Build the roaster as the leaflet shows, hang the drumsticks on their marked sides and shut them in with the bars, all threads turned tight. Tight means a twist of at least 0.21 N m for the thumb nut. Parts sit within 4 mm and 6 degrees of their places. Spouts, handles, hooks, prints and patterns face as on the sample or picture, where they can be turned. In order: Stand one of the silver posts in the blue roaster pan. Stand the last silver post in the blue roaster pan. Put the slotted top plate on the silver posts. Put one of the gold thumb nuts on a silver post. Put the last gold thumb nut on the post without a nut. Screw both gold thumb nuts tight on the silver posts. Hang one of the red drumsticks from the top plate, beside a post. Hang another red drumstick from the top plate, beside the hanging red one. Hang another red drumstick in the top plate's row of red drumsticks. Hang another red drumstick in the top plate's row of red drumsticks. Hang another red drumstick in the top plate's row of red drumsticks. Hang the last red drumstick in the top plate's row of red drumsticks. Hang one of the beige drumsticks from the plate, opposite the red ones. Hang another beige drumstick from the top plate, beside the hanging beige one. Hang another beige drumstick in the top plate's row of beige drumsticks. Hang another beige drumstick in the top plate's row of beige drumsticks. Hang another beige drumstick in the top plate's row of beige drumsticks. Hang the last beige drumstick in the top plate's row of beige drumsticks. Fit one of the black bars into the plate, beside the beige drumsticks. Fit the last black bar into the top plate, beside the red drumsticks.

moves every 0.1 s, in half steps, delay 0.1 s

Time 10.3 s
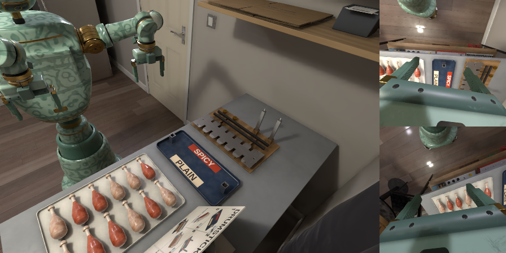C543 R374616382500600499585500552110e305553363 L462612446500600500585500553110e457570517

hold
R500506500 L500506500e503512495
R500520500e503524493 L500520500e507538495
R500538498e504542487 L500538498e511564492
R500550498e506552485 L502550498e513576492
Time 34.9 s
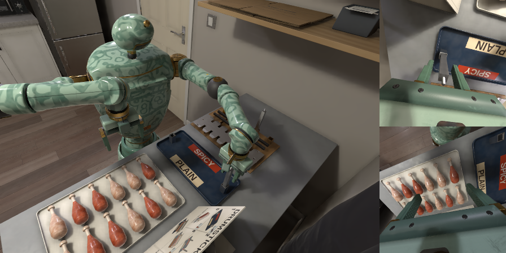C543 R449633367500600500583500556110e378580352 L550659355499600499435501576044e537607427

L545456542
L552458561502500498500
L554466577
L556476591502500500500
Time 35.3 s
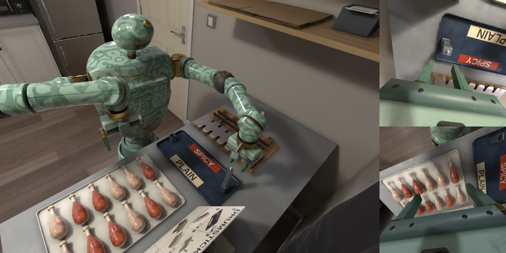C543 R449634367500600500583500556110e378580352 L559652364501600500435501576044e549601438

L557482597
L555484599
L555484599
L557484599
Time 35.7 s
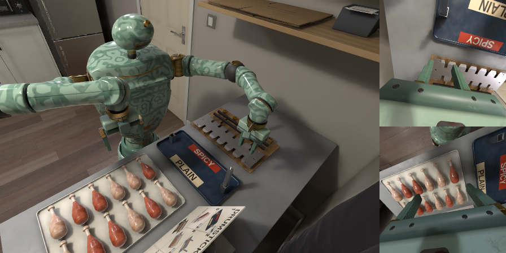C543 R449633367500600500583500556110e378580352 L572648387501600500435501576044e561599458

L557486599
L555486599
L555484599
L557484599
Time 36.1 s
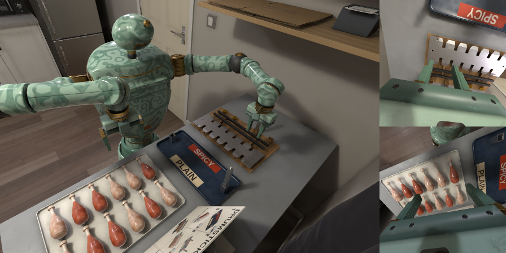C543 R449633367500600500583500556110e378580352 L584645408501600500435500576044e567598477

L557484599502498500500
L557484599
L555484597
L554486593
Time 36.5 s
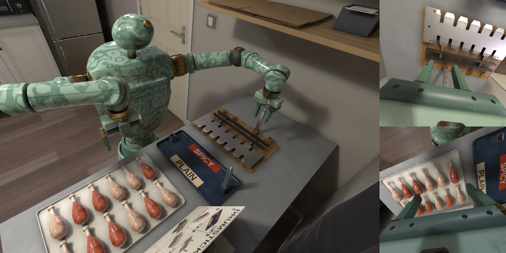C543 R449633367500600500583500556110e378580352 L596642428500600500434500575044e567598494

L551486587
L538488567
L525492545
L511496521
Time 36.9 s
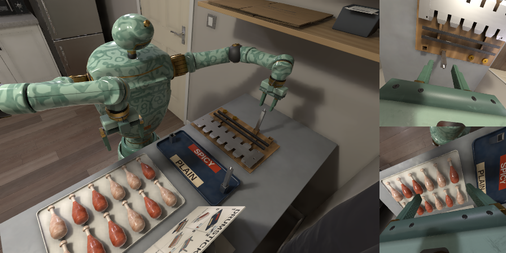C543 R449633367500600500583500556110e378580352 L604640442500600500434500575044e567598502

hold
hold
hold
L498510500
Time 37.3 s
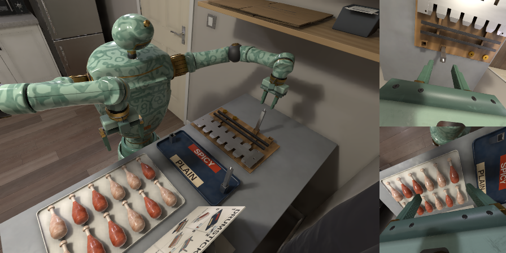C543 R449633367500600500583500556110e378580352 L605640444500600501434499575044e567598503

L498524500
L498546498
L498562498
L498568500
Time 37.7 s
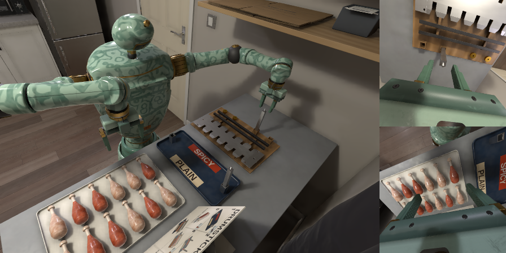C543 R449633367500600500583500556110e378580352 L605649443500600501434499575044e567602504

L500564500
L500548500
L498530500
L498514500
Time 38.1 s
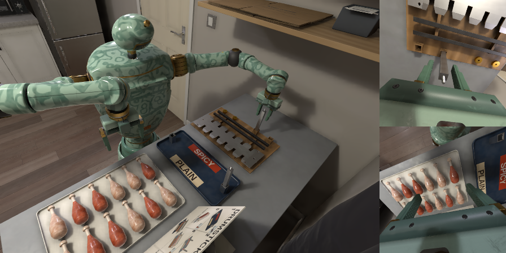C543 R449633367500600500583500556110e378580352 L605660443500600501434499575044e567606504

hold
hold
hold
L500498500498502500460
L500498500498502500460
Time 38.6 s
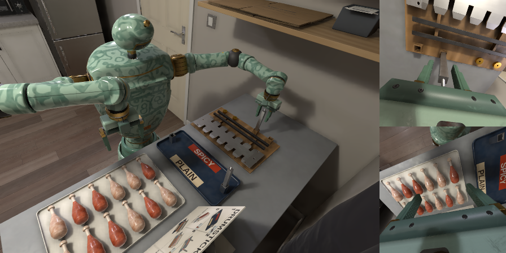C543 R449633367500600500583500556110e378580352 L605660443500600500435500576021e567606505

L498498502500500500463
hold
L500492500
L500482500
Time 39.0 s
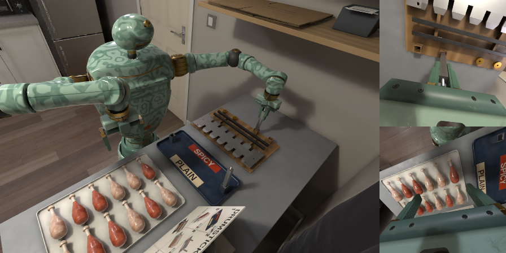C543 R449633367500600500583500556110e378580352 L605660443500600501435499576015e567606505

L500460500
L500436500500500498500
L492424499
L475430498
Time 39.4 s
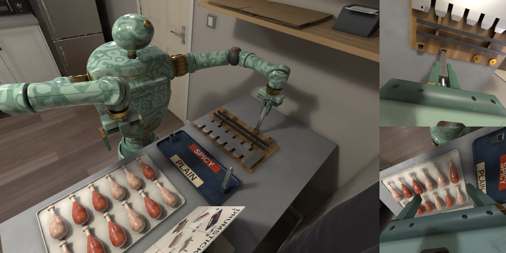C543 R449633367500600500583500556110e379580352 L605648443501600501434500575015e567603504

L450448493
L422470489
L401488487
L391496486
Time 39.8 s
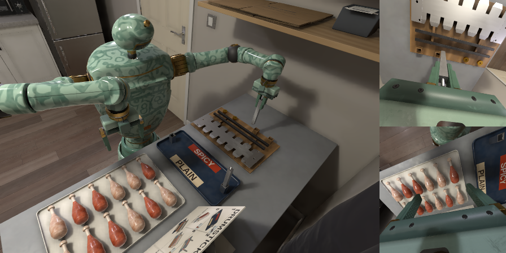C543 R449633367500600500583500556110e379580352 L590641441502600501434501575015e566601507

L386500485
L386500485
L386500485
L386500485
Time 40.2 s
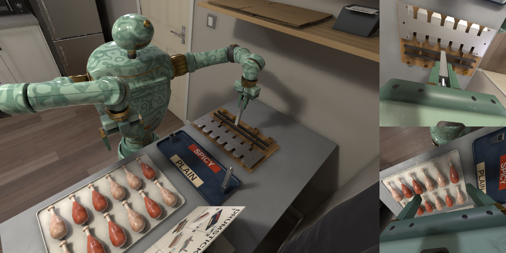C543 R449633367500600500583500556110e379580352 L566641437502600500434501575015e566602507

L386500485
L386500485
L384502485
L386502485501500504500
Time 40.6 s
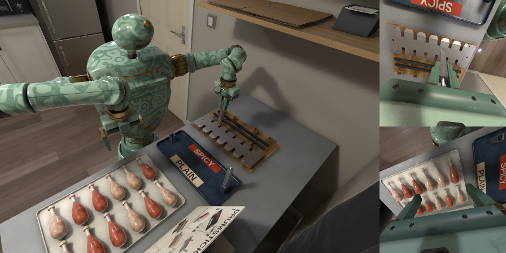C543 R449633367500600500583500556110e379580352 L543641434502600500434501575015e567600500

L386500485
L386500483
L386500485500500502500e492480406
L384500485
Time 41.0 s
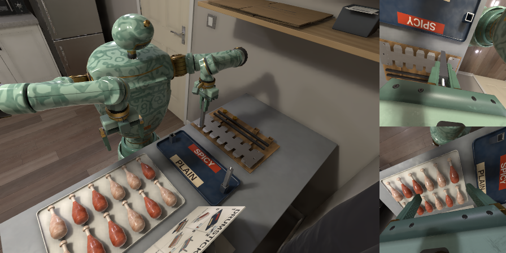C543 R449633367500600500583500556110e379580353 L519641430501600501434500576015e567596482

L388500482
L394504481
L406508478
L421516475
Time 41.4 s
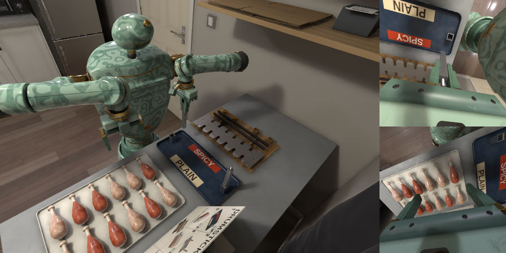C543 R449633367500600500583500556110e379580353 L498642426502600500435501576015e560594459

L444518476
L467516481
L482510489
hold
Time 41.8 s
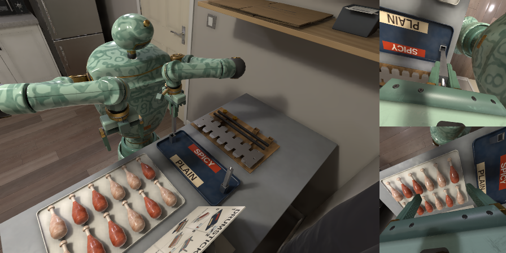C543 R449633367500600500583500556110e379580353 L490645422501600500435500576015e555595449

hold
hold
L498500498
L498504498
L497510496
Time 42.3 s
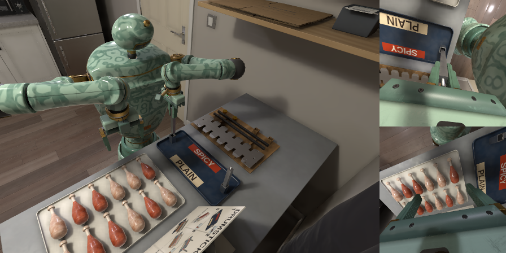C543 R449633367500600500583500556110e378580352 L489646421501600500434500576015e555596449

L497518496498500502500
L498522498
L498526500
L498532500
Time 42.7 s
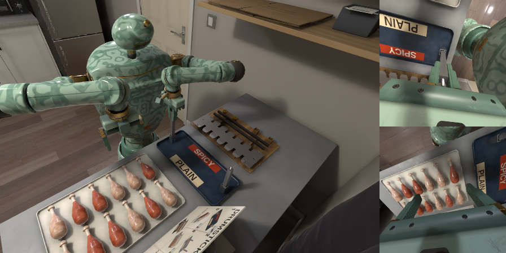C543 R449633367500600500583500556110e378580352 L489652421500600500434500576016e556599448

L498536500
L500536502
L500536502
L500528502
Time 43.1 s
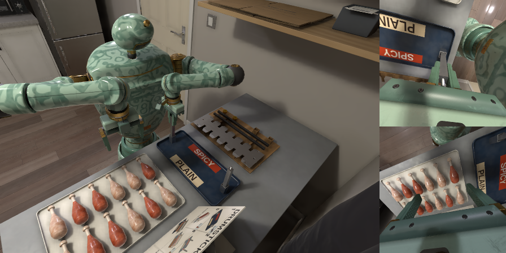C543 R449633367500600500583500556110e378580352 L489660421500600499435500576015e556604447

L498516502
L498506500
hold
hold
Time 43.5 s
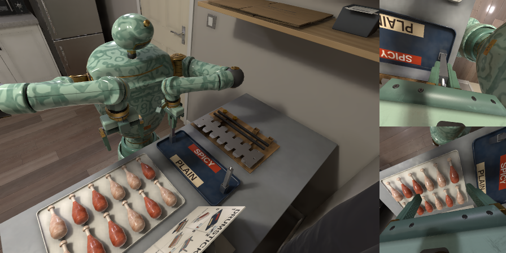C543 R449633367500600500583500556110e378580352 L489661421500600500434501576015e556605447

L500502502
L500502502500500500528
hold
hold
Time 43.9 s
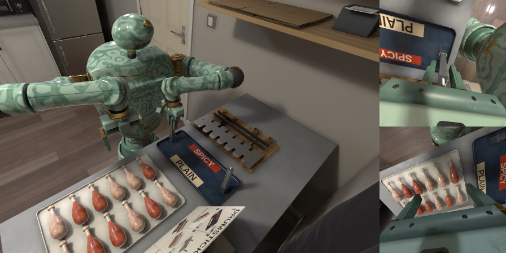C543 R449634367500600500583500556110e378580352 L489661421500600500434500576043e556605447

hold
L500498502
L507492507
L516482514
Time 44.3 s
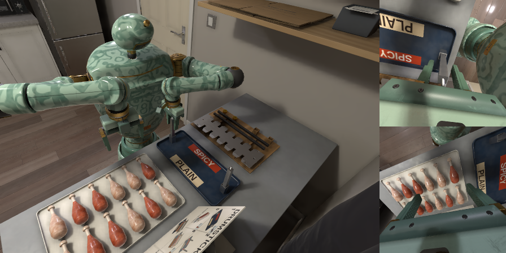C543 R449633367500600500583500556110e378580352 L490660422500600500435500576043e557605448

L534468523
L553460529
L575468525502502498500
L591484517
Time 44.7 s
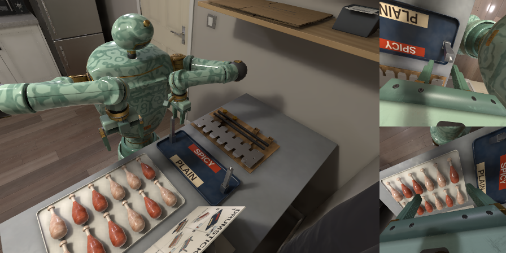C543 R449633367500600500583500556110e378580352 L503654427501600500435500576043e563601462

L604500509
L612512504
L611524498
L608534492
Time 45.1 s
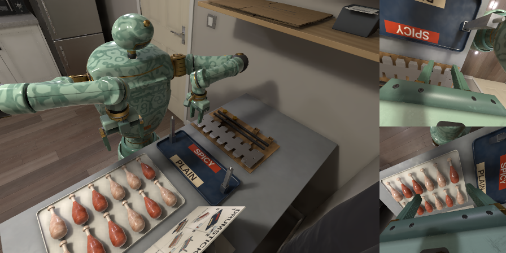C543 R449633367500600500583500556110e378580352 L523656427500600500435500576043e568603483

L603548487
L596560482
L592564478
L586560479
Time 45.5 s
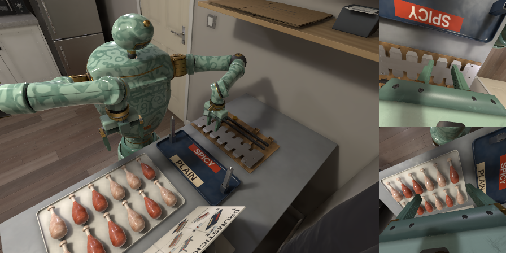C543 R449633367500600500583500556110e378580352 L546669423500600501435499576043e569608491

L566546484
L543532490
L521516495
hold
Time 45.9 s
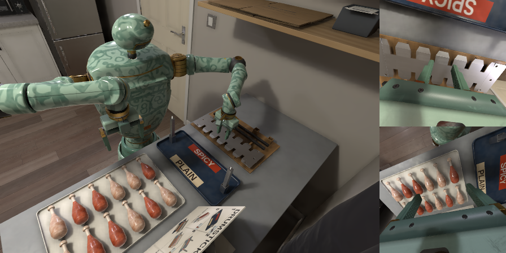C543 R449633367500600500583500556110e378580352 L554675422501600501435499576043e569611491

hold
hold
L498506502
L498512502
L500524502
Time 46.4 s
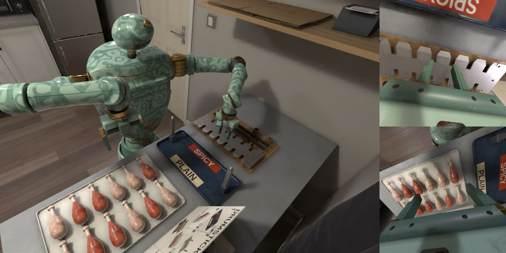C543 R449633367500600500583500556110e378580353 L554676422501600501435500576043e569611491

L500532500
L498536502
L498534500498500500500
L500526500
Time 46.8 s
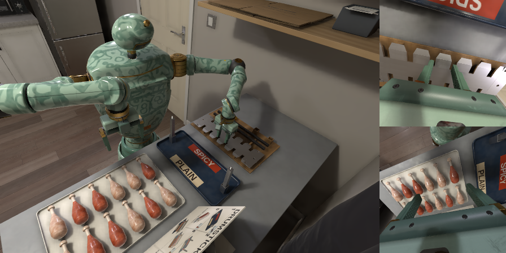C543 R449633367500600500583500556110e378580352 L554683422501600501435500576043e569615490

L500514500
L500506502
hold
hold
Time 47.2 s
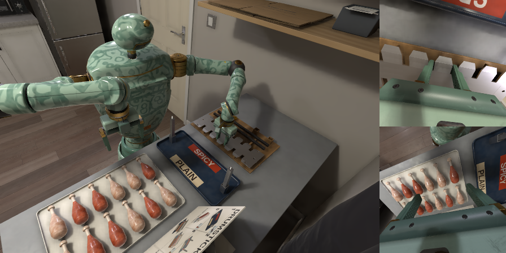C543 R449633367500600500583500556110e378580352 L554686422501600501435500576043e569616491

hold
L500498500500498500460
L500498500500498500460
L498500500500500500461
hold
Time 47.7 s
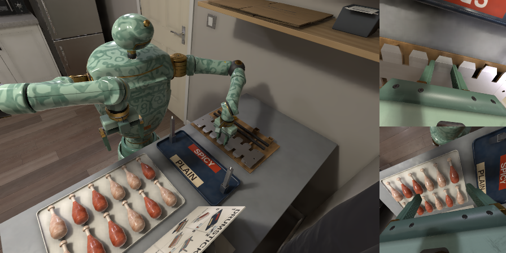C543 R449633367500600500583500556110e378580352 L554686422501600501435500576039e569616490

L498496500
L500488500
L500472500
L500454498
L491438493500502498500
L481428483
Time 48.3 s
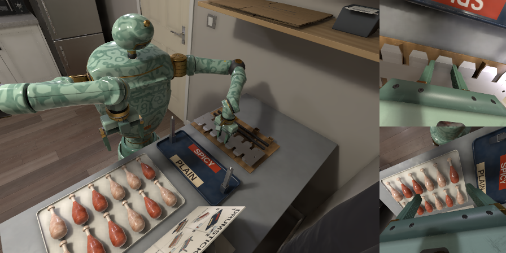C543 R449633367500600500583500556110e378580352 L554680422500600500435500576039e569612491

L470424472
L462418463
L458416460
L456416460
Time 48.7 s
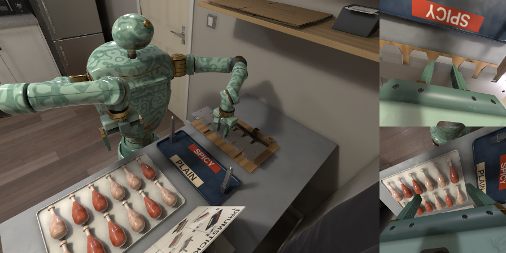C543 R449633367500600500583500556110e379580352 L547663415501600500435500576039e568605482

L456418460
L456418460e482450448
L453428456e477452443
L448446451
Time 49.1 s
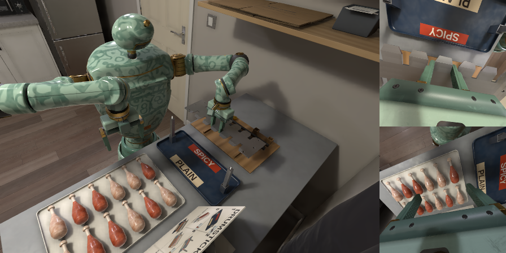C543 R449633367500600500583500556110e379580353 L538646406501600500435500576039e565596471

L441466444
L436484439
L434494439
L437500441
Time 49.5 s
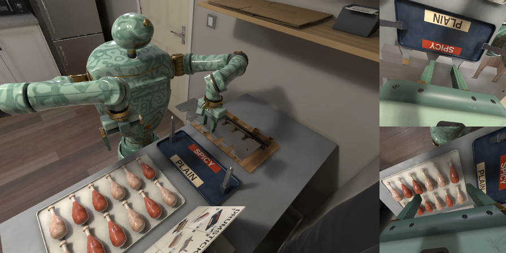C543 R449634367500600500583500556110e379580353 L525641394501600500435500576039e558592455

L444504450
L456508460
L468510472
L481508483
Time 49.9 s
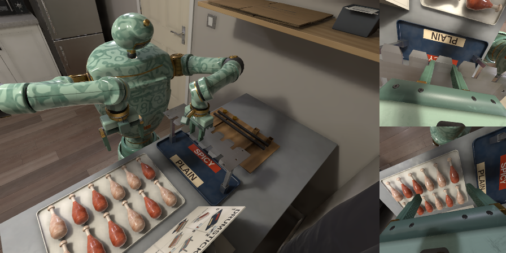C543 R449633367500600500583500556110e378579353 L514642383501600500435501576039e551593444

L489504492
hold
hold
L500496502
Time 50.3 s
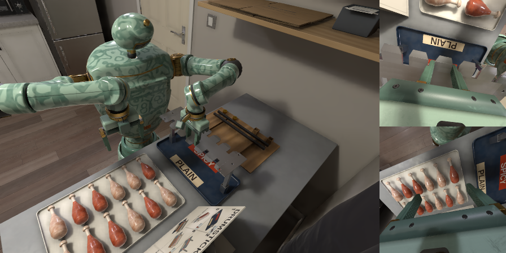C543 R449633367500600500583500556110e378580353 L512643381501600500435501576039e550593443

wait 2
L500500502
L500504502502498500500
L500508502
L498510500
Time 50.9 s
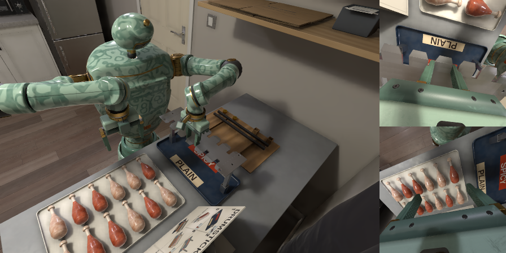C543 R449633367500600500583500556110e378580353 L512645382501600500435500576039e550594442

L498512500
L500510502
L500506502
hold
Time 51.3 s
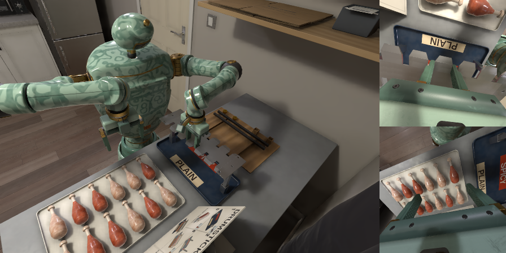C543 R449633367500600500583500556110e378580353 L512648381501600500435500576039e551596442

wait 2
L498498502
L500502502
L500506502
L500510502
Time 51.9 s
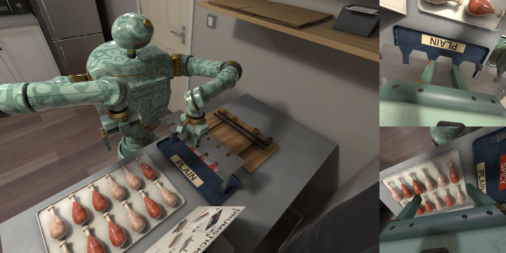C543 R449633367500600500583500556110e378580353 L512649381501600500435500576039e551597442

L498508502
L498504502500500500500
hold
hold
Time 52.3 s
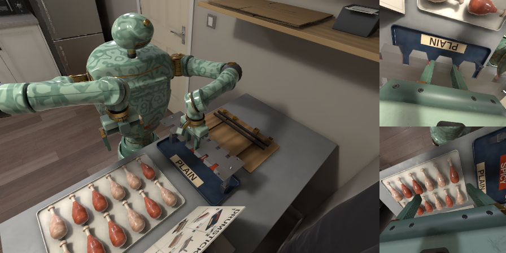C543 R449633367500600500583500556110e378580353 L512651382501600500435501576039e551598442

hold
L500500500500500500510
L500500502500500500506
L500500502
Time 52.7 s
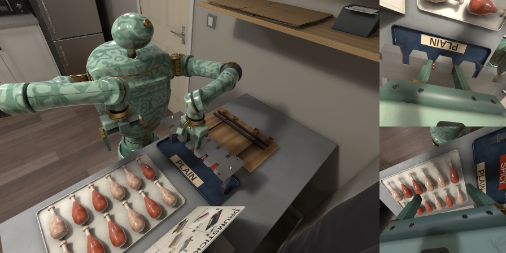C543 R449633367500600500583500556110e378580353 L512651382501600500435501576046e551598442

L500498502500500500497
L498500500
hold
L500494500
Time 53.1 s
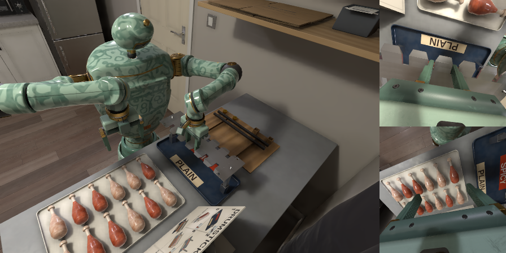C543 R449633367500600500583500556110e378580353 L512651382501600500435501576043e551598442

L500482502
L503466508500502500500
L512452514500502500503
L531452530500504500500
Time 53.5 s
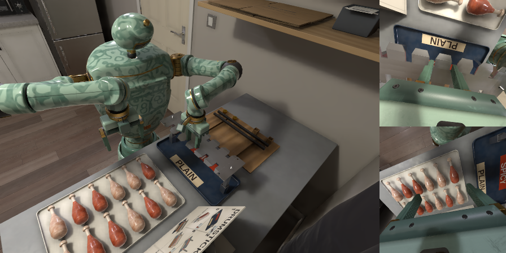C543 R449633367500600500583500556110e378580353 L514643383501600500436501576043e551594444

L553464547500506500500
L570480562500508500500
L579488571502508500503
L580494575502510500503
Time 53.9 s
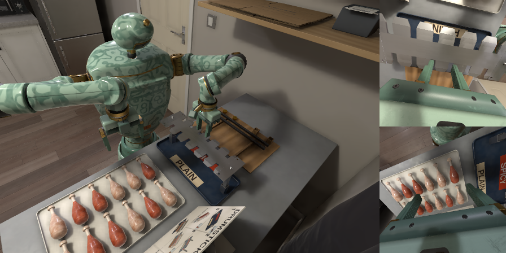C543 R449633367500600500583500556110e378580353 L527639395500600500439501579046e559591459

L576498576502510500500
L567506581500510498500
L554518589500508498500
L542528595502508500500
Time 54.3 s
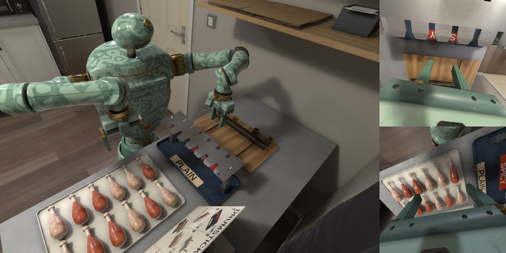C543 R449633367500600500583500556110e378580352 L542642414501600499446501584046e566593479

L537532600502510500500
L535534600502510500500
L533536602502508500500
L533536602502508500500
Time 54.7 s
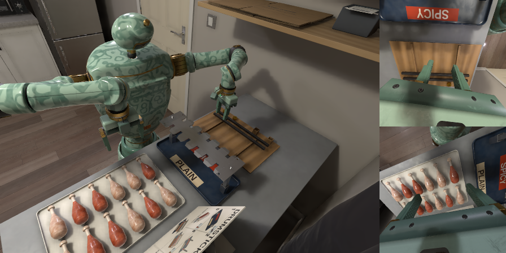C543 R449633367500600500583500556110e378580353 L550649435500600500452500587046e567601502

L533536600502510500500
L535536600502510500500
L535536600502510500500
L533534600502508498500
